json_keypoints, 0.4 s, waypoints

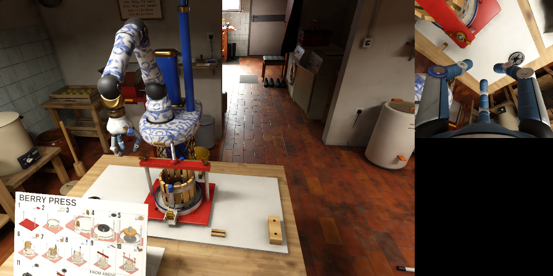R 508 21 1057, 0 0 -100, 33 -94 0, 43, tips 0 -32 146, 20 18 145, -26 15 147. Base. Camera 1189 452 1545, -84 -14 -52, -14 99 -3
{"arm": {"points": [508.1, 21.1, 1176.5, 497.2, 50.9, 1056.6, 518.0, -8.2, 1056.4], "thumb": [0.0, -31.6, 146.4], "index": [19.6, 18.0, 144.6], "middle": [-25.8, 14.9, 146.7]}, "base": [0.0, 0.0, 0.000]}

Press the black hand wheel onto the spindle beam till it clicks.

{"arm": {"points": [555.4, -101.0, 1075.6, 546.4, -70.9, 955.5, 564.4, -131.6, 955.7], "thumb": [0.0, -29.9, 146.4], "index": [25.9, 15.2, 146.5], "middle": [-25.5, 14.6, 146.5]}, "base": [0.2, 0.1, 0.000]}
